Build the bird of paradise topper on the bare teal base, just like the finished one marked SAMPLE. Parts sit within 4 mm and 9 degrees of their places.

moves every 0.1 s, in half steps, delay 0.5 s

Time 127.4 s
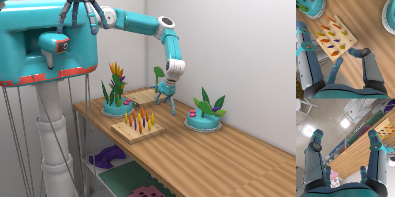C521 R453537478501600500583499555126t500427623i572500623m500572623r428500623e390516462 L518641585477591535583500555023t500518623i596500608m500482623r403500608e520562631

L413540484488502488500
L418542487487500490500
L442544491492500494500
L471542496497500497500
L489526499
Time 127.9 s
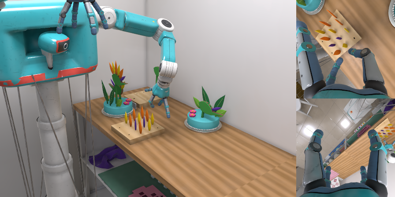C521 R453537478501600500583499555126t500427623i572500623m500572623r428500623e390516462 L509646583480593531583499555023t500518623i596500608m500482623r403500608e519566632

hold
hold
hold
hold
hold
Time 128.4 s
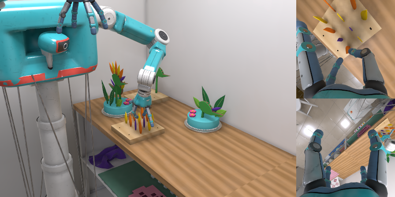C521 R452537478501600500583499555126t500427623i572500623m500572623r428500623e390516462 L492657580487596523584498555023t500518623i596500608m500482623r403500608e513578632

hold
L500514500t500496500m500505500
L501530498
L499532497t500496500m500505500
L500524500t500496500m500505500
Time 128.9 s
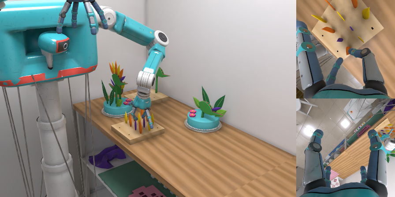C521 R453537478501600500583499555126t500427623i572500623m500572623r428500623e390516462 L491659580487596523584498555023t500518623i596500608m500482623r403500608e513579632

L500512500500502500500t500496500m500505500
L499502502t500496500m500505500
Lt500496500m500505500
Lt500496500m500506500
Lt500496500m500506500
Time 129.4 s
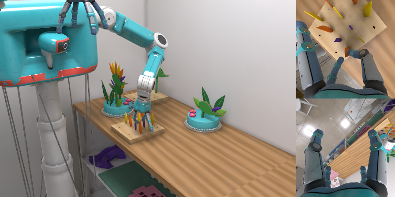C521 R453537478501600500583499555126t500427623i572500623m500572623r428500623e390516462 L492664579487596523584498555016t500515623i596500608m500486623r403500608e511583631

Lt500495500
Lt500497498m500506496r501500501
L500496500t500491493i498500502m500515489r504500504
L500484500t500485489i495500504m500523482r505500504
L500468500t500484489i494500505m500523482r505500504
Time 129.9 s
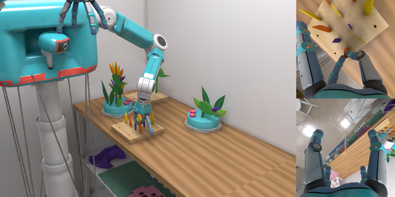C521 R453537478501600500583499555126t500427623i572500623m500572623r428500623e390516462 L491666579488596524584498554003t500509623i596500608m500492624r403500608e511584631

L499458502t500485490i495500504m500522484r505500504
L497458501i495500504r505500504
L499472502i495500504r505500504
Li494500504r506500504
L500496500
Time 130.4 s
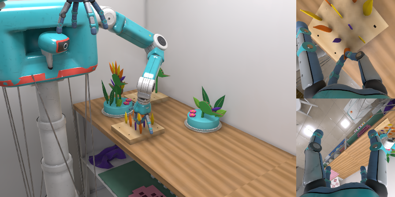C521 R453537478501600500583499555126t500427623i572500623m500572623r428500623e390516462 L492664579488596524584498554000t500507622i595500610m500495623r406500611e511583631

hold
Li496500502r504500502
hold
Li496500502r504500502
Li496500502r504500502
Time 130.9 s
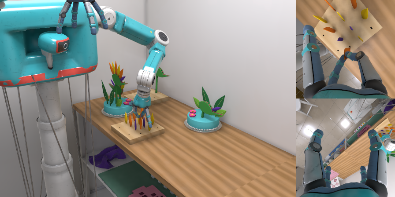C521 R453537478501600500583499555126t500427623i572500623m500572623r428500623e390516462 L491657579488596524584498554000t500507622i587500616m500495622r413500616e513579632

L499494502
L507476503497508501500i496500502r504500502
L520460505496520500500
L536462508495536502500
L550472510495552502500
L559480511493558501500
L560482512492560503500
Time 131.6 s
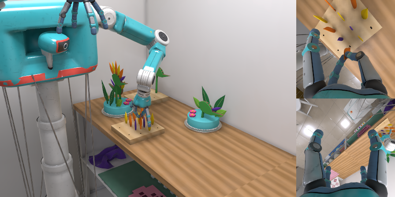C521 R453537478501600500583499555126t500427623i572500623m500572623r428500623e390516462 L492656579488596524584498554000t500507622i579500621m500495622r422500621e513579632

L560480514492560503500
L560480514493560501500
L560480514493560501500
L560480512492560503500
L560480512492560503500
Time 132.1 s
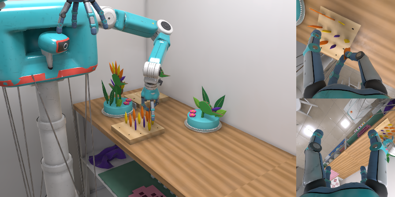C521 R453537478501600500583499555126t500427623i572500623m500572623r428500623e390516462 L504648581496597522599501515000t500507622i576500622m500495622r424500622e518566633

L560480514492562503500
L560480514494562504500
L560480514496562505500
L560480512496562505500
L562480513496562505500
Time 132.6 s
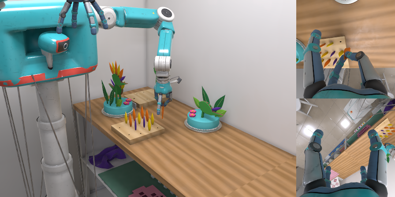C521 R453537478501600500583499555126t500427623i572500623m500572623r428500623e390516462 L521643584504599515591502460000t500507622i576500622m500495622r424500622e520551635

L562480513498562505500
L561480515498564505500
L560480514497564507500
L560480512499564508500
L560480512499564506500
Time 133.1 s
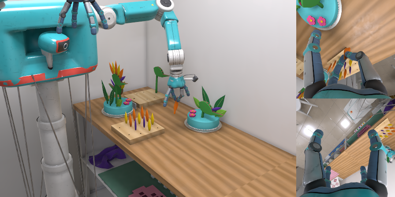C521 R453537478501600500583499555126t500427623i572500623m500572623r428500623e390516462 L537639588507599508555502416000t500507622i576500622m500495622r424500622e520539636

L560480512501564507500
L560480514501562507500
L560482514501562507500
L560480512502564505500
L560480512502564505500
